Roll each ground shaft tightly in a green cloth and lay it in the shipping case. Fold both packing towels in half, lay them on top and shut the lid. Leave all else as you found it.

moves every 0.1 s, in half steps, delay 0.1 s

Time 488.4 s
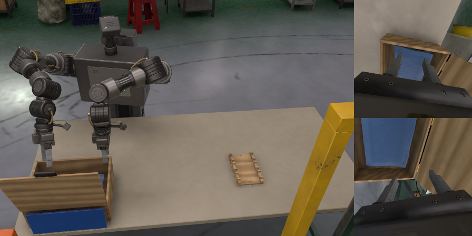C539 R382743486502589454555461426076e348678571 L435759510501599485511485402049e484678555

R513456482479472508500 L546494535504500500500
R514456481480472510503 L544496536504500500500
R513456480481476515500 L545498538504500500500
R512460478481478519500 L546498539506500501500
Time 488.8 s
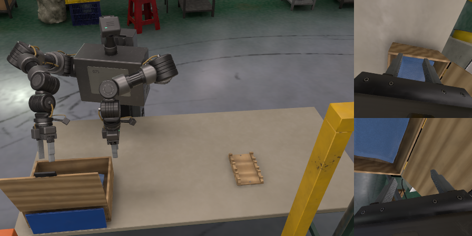C539 R384734483506582443571456444083e346674574 L445757517501599487511487401049e495675556

R515462479481480522500 L545500540506500501500
R515460476481480522505 L542500540506500501500
R515460476481480522500 L540500541504500500500
R513460475480480520500 L540500541506500498500
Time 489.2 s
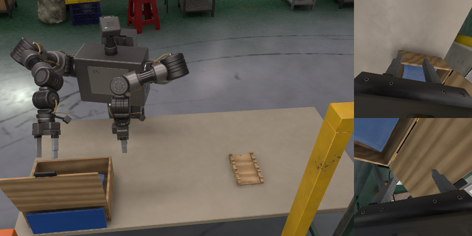C539 R387727478503575433584462461088e350671576 L453757525500599490511490401049e506675558

R515462476478480521500 L543502541e545494519
R517462475481480522504 L543502541506500501500
R519460474481480522500 L541502542506500501500
R521460473479480523503e512500500 L543500541506500501500
